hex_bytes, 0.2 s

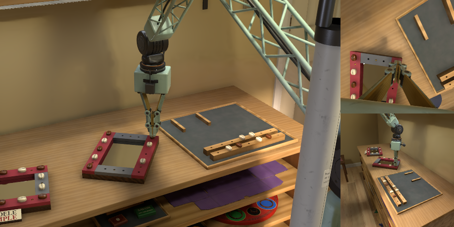R -55 834 1602, 0 100 0, 99 0 -15, 0. Camera 1681, 0 43 90, 100 -1 0

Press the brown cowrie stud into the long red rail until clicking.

7C69937917FC804709D41
